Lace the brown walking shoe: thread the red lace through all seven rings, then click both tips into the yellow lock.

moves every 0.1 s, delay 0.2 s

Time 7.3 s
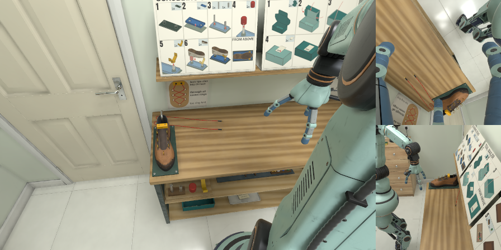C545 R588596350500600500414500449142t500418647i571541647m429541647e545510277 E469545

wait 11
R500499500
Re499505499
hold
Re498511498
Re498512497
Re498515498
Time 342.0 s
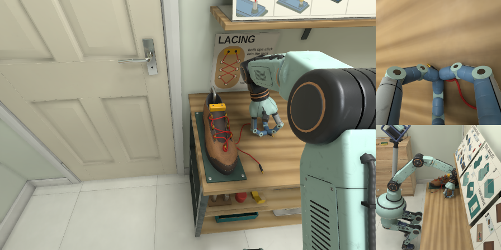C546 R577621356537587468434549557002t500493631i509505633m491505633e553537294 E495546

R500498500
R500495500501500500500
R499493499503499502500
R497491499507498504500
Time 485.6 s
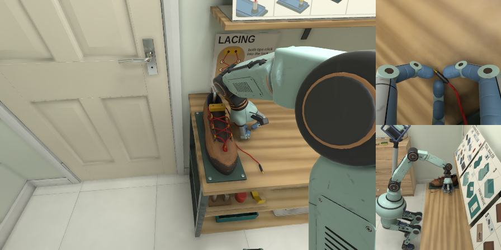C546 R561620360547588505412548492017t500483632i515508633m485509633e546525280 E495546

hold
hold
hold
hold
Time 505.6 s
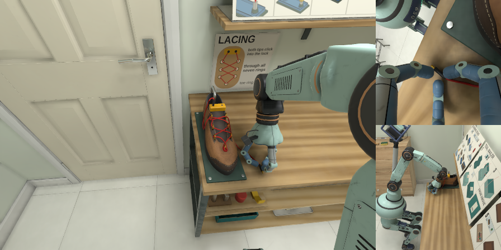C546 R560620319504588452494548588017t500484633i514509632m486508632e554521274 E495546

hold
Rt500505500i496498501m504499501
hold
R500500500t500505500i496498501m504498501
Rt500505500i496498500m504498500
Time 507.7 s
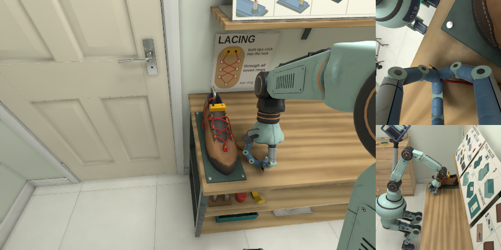C546 R560617319503589455494545589001t500495630i510504633m490504634e554520272 E495546

R501463521526505500500
R502464528528507500500
R502465530528509500500
R500465531528509499500
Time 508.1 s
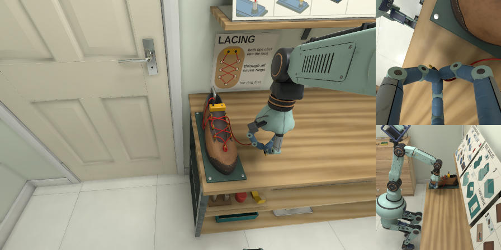C546 R560603328501599486499514599001t500495630i510504633m490504634e553513257 E495546

R496466531528510498500
R491470530527510497500
R484473529526511495500
R477476527525512494500
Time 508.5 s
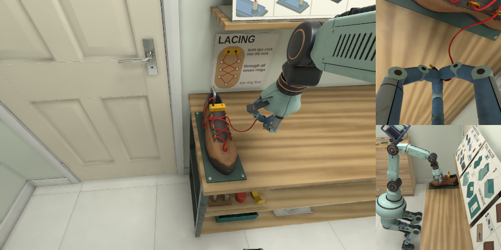C546 R559588342504596526513473596001t500495630i510504633m491504634e552509242 E495546

R471480526524513493500
R466484524523513493500
R465492519519510494500
R465498513515508495500
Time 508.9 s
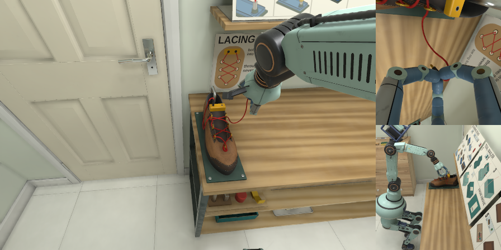C546 R549578355520580556524441577001t500495630i509504633m491504634e555508236 E495546

R469504507512507496500
R471507504509505497500
R477508502506503498500
R483507501504503498500
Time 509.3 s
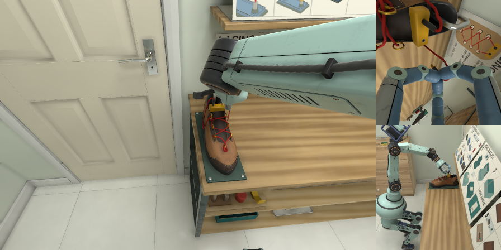C546 R535577360532566568527425560001t500495630i509504633m491504634e555509243 E495546

R491504501
R497501501501500500500
hold
R501500499
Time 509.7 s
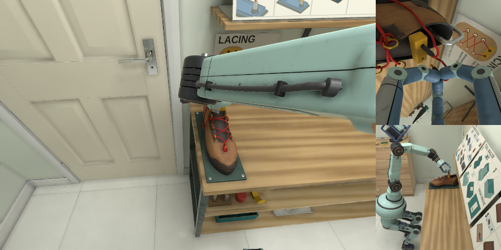C546 R529579360536561570527421555001t500495630i509504633m491504634e552510248 E495546

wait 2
R500500500
R500501500499501500500
R500507500495502502500
R500512500491503504500
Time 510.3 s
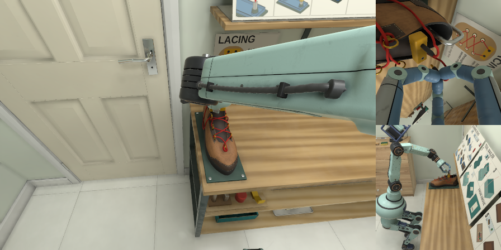C546 R529579360535561571527421555001t500495630i509504633m491504634e552510248 E495546

R500512500492503503500
R500510499
hold
R500502500
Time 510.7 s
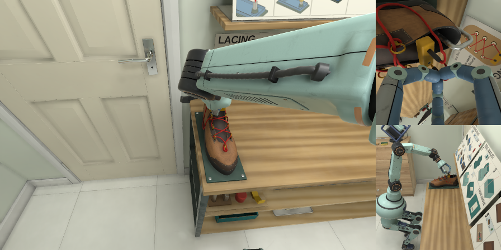C546 R529584360536569563532428561001t500495630i509504633m491504634e551511250 E495546

hold
hold
Rt500507495i485492488m516492487
R500501500499500499500t500510492i481490483m520490482
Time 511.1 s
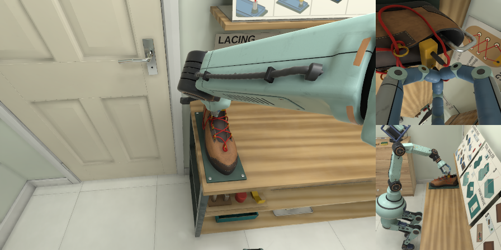C546 R529584360536569563533428561001t500495630i509504633m491504634e550511251 E495546

R499501501498500498500t500511492i480489482
R499501501497500498500m520490481
R499501501497500498500
R500503501
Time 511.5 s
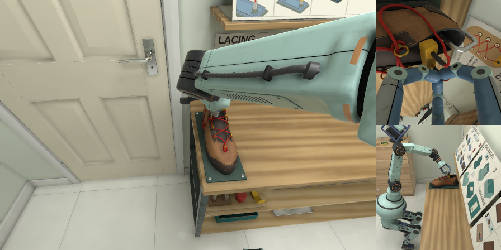C546 R529584360537570562532428562001t500495630i509504633m491504634e550511252 E495546

R500504500
R500505500
R500506500
R500507500
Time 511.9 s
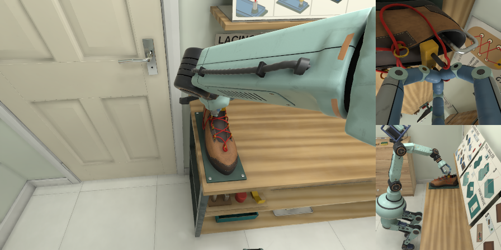C546 R529585360538570560530429564001t500496630i509505633m491505634e549511253 E495546

R500507500
R500507501
R500507501
hold
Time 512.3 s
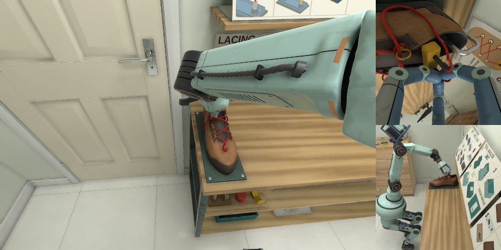C546 R528586360538570560530429564000t500497629i509505633m491505633e549512253 E495546

R501504500
hold
hold
hold
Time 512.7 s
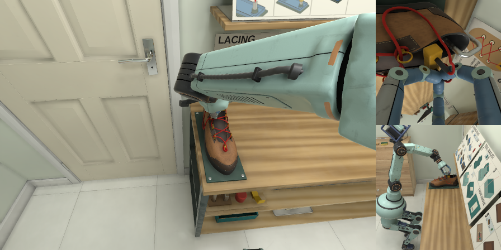C546 R528587360538570560530429564000t500497629i509505633m491506633e549512254 E495546

hold
Rt500509494i479488481m520488481
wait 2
R500502501
hold
R500501501
R500500500
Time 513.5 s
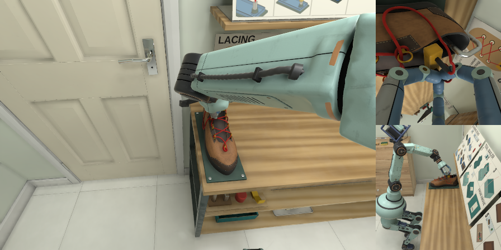C546 R528587360538570560530429564000t500496630i509505634m491505634e549512253 E495546

R500499500
R500498501
hold
Ri479489479m520488480
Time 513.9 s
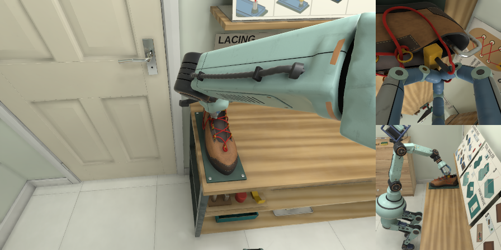C546 R528587360538571560530429564000t500496630i509505634m491505634e549512253 E495546

hold
hold
R500500500
hold
hold
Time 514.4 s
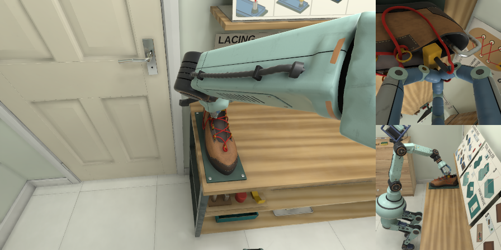C546 R528587360538571560530429564000t500496630i509504634m491504634e549512253 E495546

hold
Rt500506496i486493488m513492489
Rt500501499i497499498m503499498
Rt500498500i501501500m499501500
Rt500496500i503502500m497502500
Rt500493500i505503500m495503500
Rt500493501i504503499m495504499
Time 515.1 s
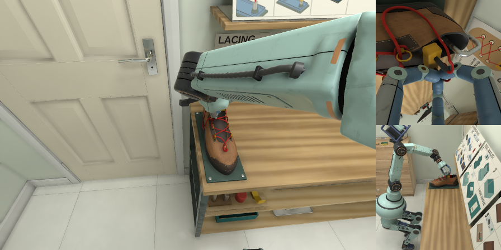C546 R528587360538571560530429564002t500494631i510505634m490505634e549512253 E495546

Rt500495502i502502499m498502499
Ri500501499m500501499
Rt500499501m501500500
hold
